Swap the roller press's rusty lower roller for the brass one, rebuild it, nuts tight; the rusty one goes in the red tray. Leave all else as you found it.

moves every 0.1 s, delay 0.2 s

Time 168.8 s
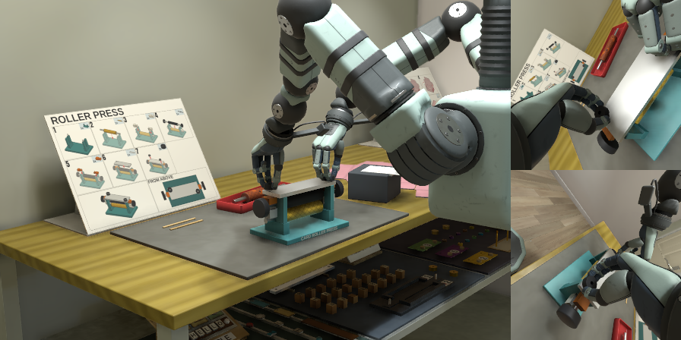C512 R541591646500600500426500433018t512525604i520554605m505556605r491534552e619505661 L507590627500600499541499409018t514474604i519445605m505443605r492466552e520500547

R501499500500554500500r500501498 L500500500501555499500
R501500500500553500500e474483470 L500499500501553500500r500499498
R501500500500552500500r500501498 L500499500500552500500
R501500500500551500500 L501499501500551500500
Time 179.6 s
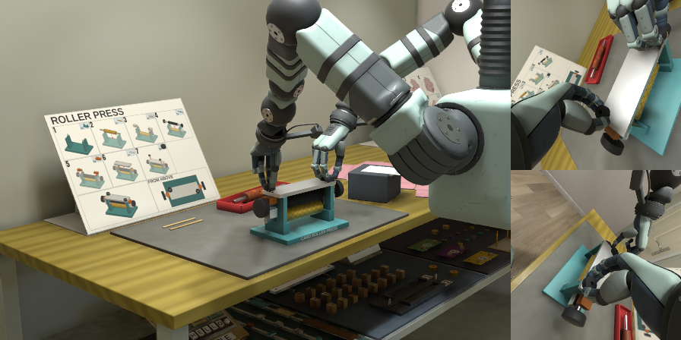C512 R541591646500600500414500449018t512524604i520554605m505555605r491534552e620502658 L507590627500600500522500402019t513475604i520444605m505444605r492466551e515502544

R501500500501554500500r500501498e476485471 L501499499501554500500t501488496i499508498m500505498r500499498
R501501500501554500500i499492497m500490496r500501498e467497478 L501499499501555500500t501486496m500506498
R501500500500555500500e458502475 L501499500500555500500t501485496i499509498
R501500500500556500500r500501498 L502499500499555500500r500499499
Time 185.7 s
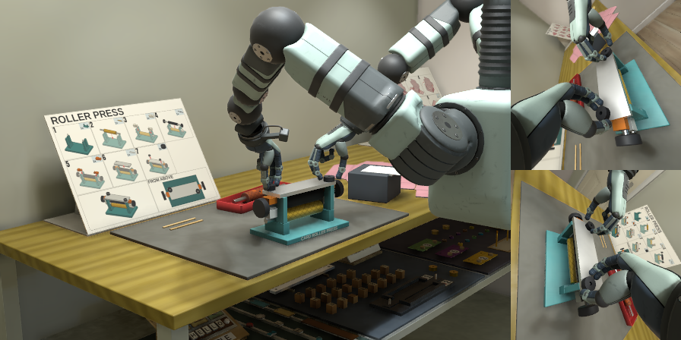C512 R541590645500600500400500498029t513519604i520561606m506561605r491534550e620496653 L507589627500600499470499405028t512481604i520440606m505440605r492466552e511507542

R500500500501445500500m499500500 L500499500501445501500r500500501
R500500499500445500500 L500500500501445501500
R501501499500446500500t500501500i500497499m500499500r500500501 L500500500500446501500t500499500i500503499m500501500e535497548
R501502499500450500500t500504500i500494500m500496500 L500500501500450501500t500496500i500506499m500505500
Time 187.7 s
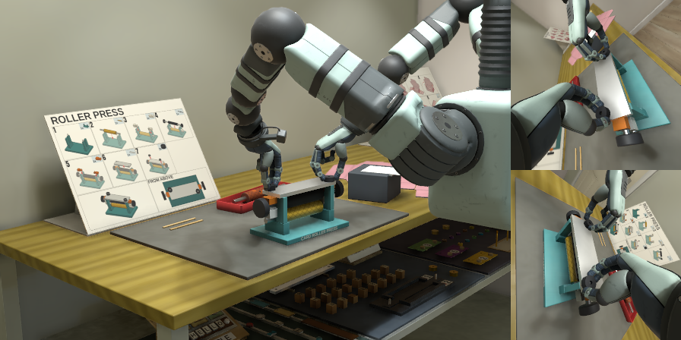C512 R541591646500600500402500522017t511524604i521554605m506555605r491534550e617495649 L507590627500600500449500414018t513476604i519446605m504445605r492466549e510509546

R500500498500556499500 L501499500500555499500
R499500498500551499500e457509462 L501499499500550500500
R499500498500543500500 L501499500500543500500t498486496r500499500
R500501498500527500500 L502499500500526500500
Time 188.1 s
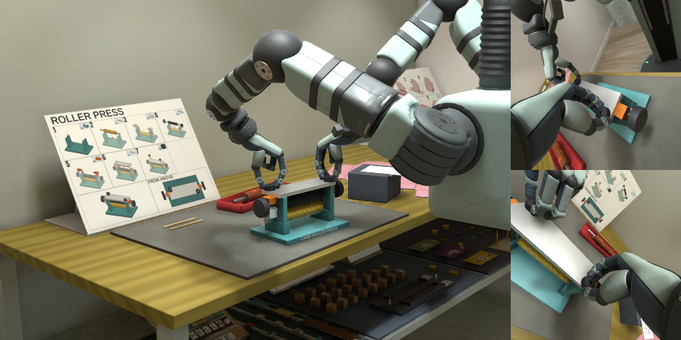C512 R541591646500600499448500585018t513524604i521554605m506554604r491535547e601495635 L507590627500600500402500479018t514476604i519445605m504445605r492464547e511519562

R500500498500511500500 L502499499500509500500
R500500498
Rt505517495m499493498r500501500
hold
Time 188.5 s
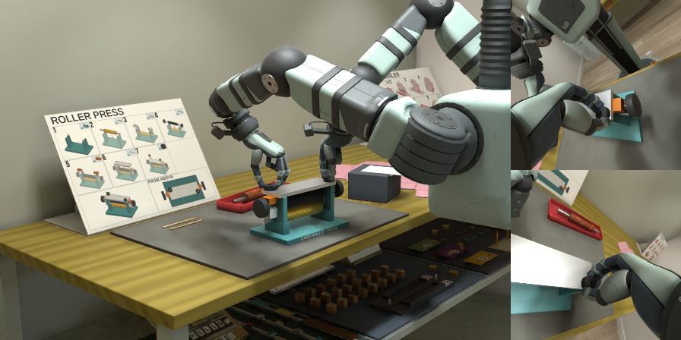C512 R541591646499600500487500599018t512524604i521554605m506554604r491535547e592498627 L507590627500600501402500520018t513476604i519445605m504445605r492464547e514525571

L501499500
Rt503509498i499495499m500496499 Lt500492498i500504499m500504499
Rt500501500i500499500m501500500 Lt500499500i500501500m500501500
Rt500499500i500501500m500501500r500499500 Lt500501500i500499500m500499500
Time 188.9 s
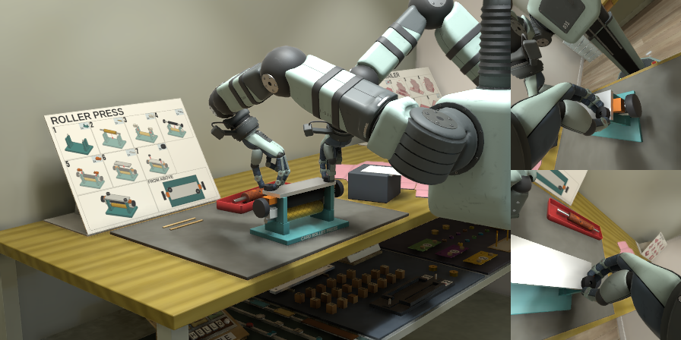C512 R541591646499600500487500599017t513524604i521554605m505554605r491536547e592498627 L507590627500600500402500520018t512476604i519446605m504445605r492464547e514525571

hold
R500500498500495500500t500499500i500501500m500501500 L501499499500495500500t500501500i500499500m500499500
R501499499500484500500 L501498499500485500500i500499500m500499500
R501498499500470500500t500496500i500504500m501504500 L501498499500471500500t500503500i499496500m500497500
R502498499500457500500m500504499 L502497499500457501500m500497500
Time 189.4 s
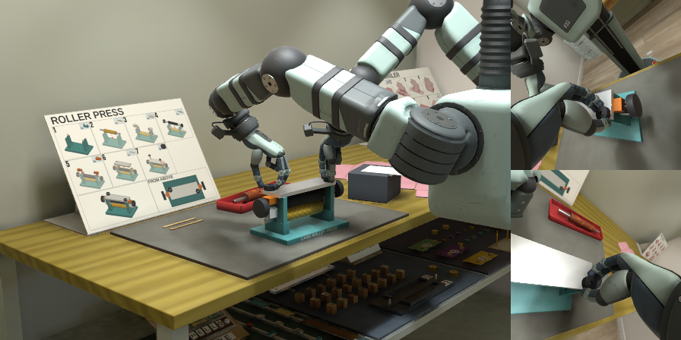C512 R541591646499600500485500599022t512522604i521556606m505556605r491535547e592498628 L507590628500600500401500517022t513478604i520444605m504443605r492464547e514525571

R502497499500449500500m500504499 L502497499500449501500
R503498500500447500500m500501500r500499503 L502498499500447500500i500499500r500501502e491480458
R502498501500448500500r500499504e544510546 L502499500500448500500t500501500i501500500r500501504
R501499501500448500500i499500500r500500506 L501500500500449501500i501500500m501500500r500501504
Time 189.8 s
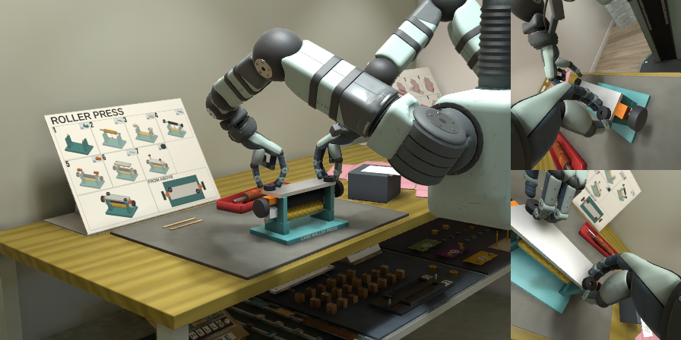C512 R541590645500600500433500574029t512519604i521560606m505560604r491535547e605494639 L506589627499600500408499460028t513481604i519440605m504440605r492464547e511516558

R501498500500447501500r500499505 L501499500500448501500r500501505
R501499500500446501500 L501499499500447501500r500501504
R501499500501446501500r500500502 L501499500500446501500m500499500r500501503
R501500500501445500500 L500500500501446501500r500501502
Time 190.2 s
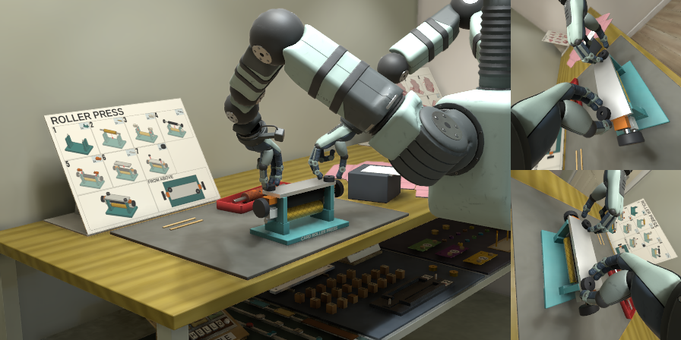C512 R541590645500600499400500506029t512518604i520560606m506560605r491534553e622500657 L507589627500600499463499407029t512481604i520440605m505440605r492465552e510508543

R500500500501449500500 L500500500501450501500e520487522
R500501500500459500500 L500500500501459501500
R501501499500471500500 L500500500501471500500
R501500498500485500500 L501500499500485500500
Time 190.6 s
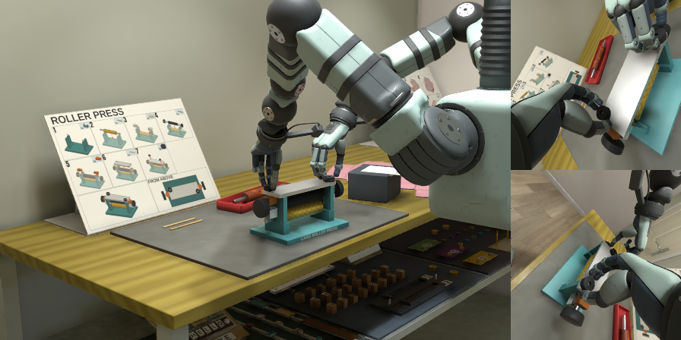C512 R541590646500600500426500433029t512518604i520560606m506560605r491534555e620507663 L507589627500600500540500408029t512481604i520440605m505439606r492466555e518501546

R501499498
hold
hold
hold
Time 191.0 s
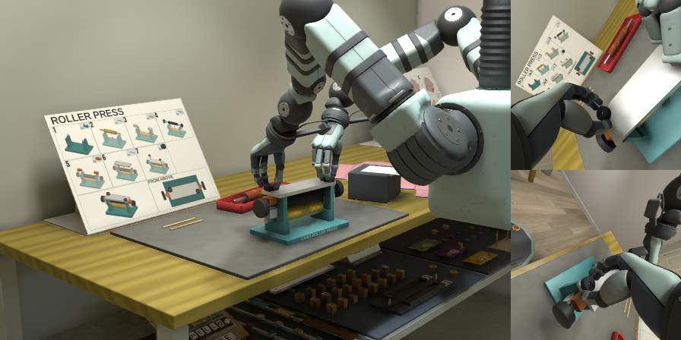C512 R541591646500600500447500415029t512518604i520560606m506560605r491534555e616508662 L507589627500600500563500422029t512481604i520440605m505439606r492466555e522499552

hold
L501500500
L501500500
hold
hold
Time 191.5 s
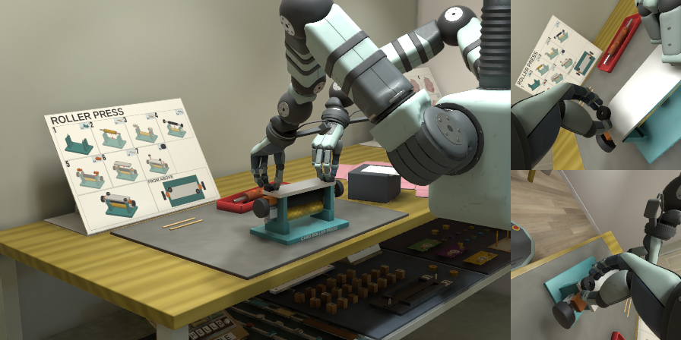C512 R541590646500600500446500416029t512518604i520560606m506560605r491534555e616508662 L507590627500600500562500422029t512481604i520440605m505439606r492466555e522499552

R501502499t501502500i500496500m500498500 L501500499t500498500i500502500m500503500
R501504499t501505500i500494500m500496500 L501501499t500495500i500505500m500506500
Ri500494500m500496500
Rt500504500i500495499m500496500 Lt500496500i500505500m500506500
Rt500499500i500498499m500496500 Lt500496500i500504500m500501500
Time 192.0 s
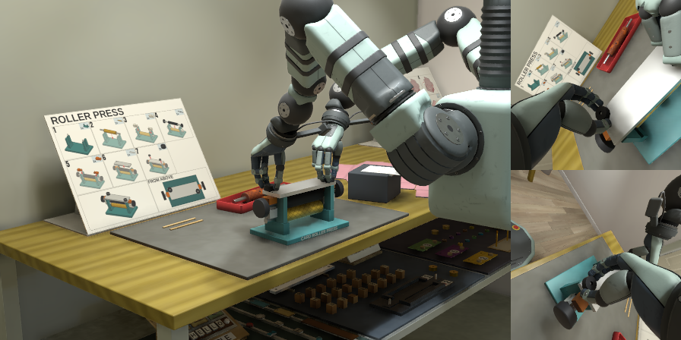C512 R541592646500600500446500416023t513521604i520556606m506558605r491534555e615509663 L507590628500600500562500422023t513479604i520443605m505443606r492466555e522499552

Rt500504499i499496499m500498500 Lt501491498i499504499m500505498r500500499
Rt501516496i499491498m499494498r500500498 Lt502481493i499509497m500510495r500500498
Rt502525491i498487496m499490495 Lt502481493m500511495r500500497
Rt502519494i498489497m500492497r500500498 Lt501483494m499510496
Rt503519494i498488497m500492497r500500498 Lr500500498
Rr500500498 Lr500500498
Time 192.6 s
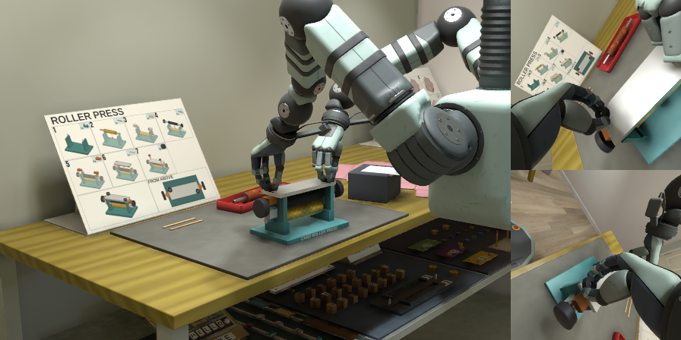C512 R541592646500600500446500416018t512524604i520554605m505555605r491534554e615509663 L507590628500600500562500422017t513475604i520446605m506445605r492466553e522499552

Ri498488496r500500498 L501499499r500500498
R501500499t503520493m500491497r500500498
L501498499r500500498
Rt503521493i498488496r500501498
Rt503523492i498487496m499490496r500501498
Rt504525490i498486495m499489495r500501498 Li498508497r500499498
Rt504526490r500501498
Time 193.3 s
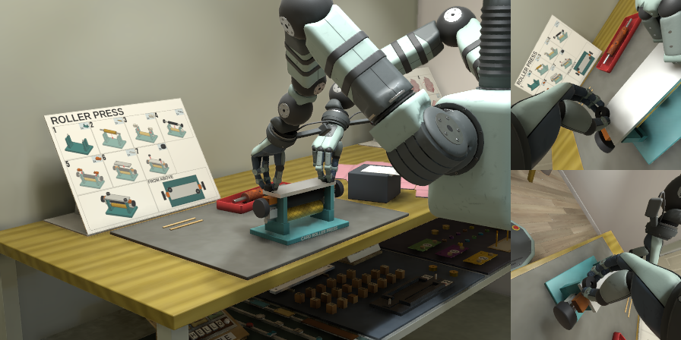C512 R541592646500600500446499416018t512524604i520554606m505554605r491535549e615509663 L507590628500600500562500422017t513475604i520446605m505445605r492466549e522499552

R501500499500506500500t504527489i498485494 L501498499500506500500t501479492i498510496m500512495
R501500499500516500500m500488495 L501498499500516500500t501481493i499509497m500511495r500499499
R501499499500523500500t504526490i497486495 L501498498501523500500t501484494i499508497m500509496
R501499499500525500500t504525490 L501498498501525499500r500499500
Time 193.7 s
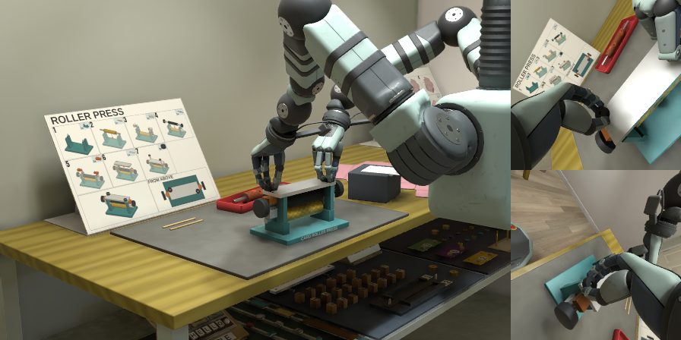C512 R541592646500600499441499420016t512524604i521553605m504554605r491536547e616509663 L507590628500600500557500418017t513475604i520446605m505445605r492465547e522499552

R501500499500526500500 L501499499500526499500r500499500
R501500499500526500500t504523491i497488496m500489495 L501499499500526500500t500482493i499510497m500511495
R501500499500525500500 L501498499500526500500t499484495i499508498m500509497
R501500499500525500500t504522492m501490495 L501498499500526500500t499483494i499509497m500510496
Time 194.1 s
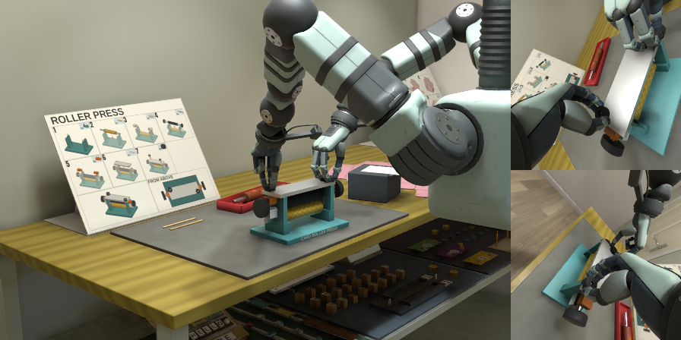C512 R541592646500600499415499447016t512524604i521552605m504554605r491536547e622507663 L507590627500600500523500403017t514475604i520446605m505445605r492464547e516502544

R501500499500525500500 L501498500500526500500t500480493i498511497m500511496
R501500499500525500500 L501499500500525500500t500477491i498512496m500513495
R501500499500522500500 L501498499500522500500t499476490i498512496
R501500499500515500500 L501498499500516500500
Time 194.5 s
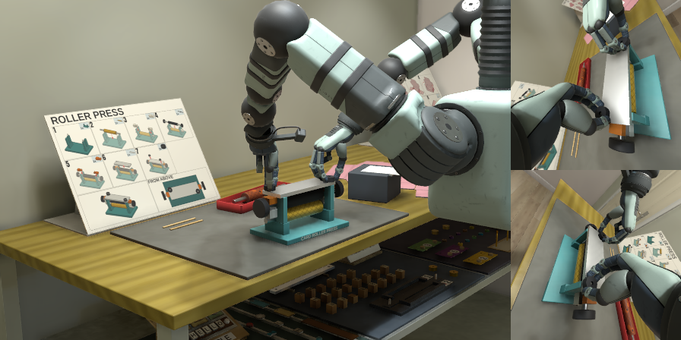C512 R541592646499600499402499482017t511524604i521553605m505555605r491536547e624504661 L507590627500600500485500401017t515475604i520446605m504446605r492464547e512506542

R501500500500510500500t506523491i496487495m499488495 L502499499500510500500t497476490
R502500500501509500500 L502499499500508500500
R502500500501509500500 L502498500500509500500
R501499500500499500500t507524491i497486495m500487495 L501499499500499500500
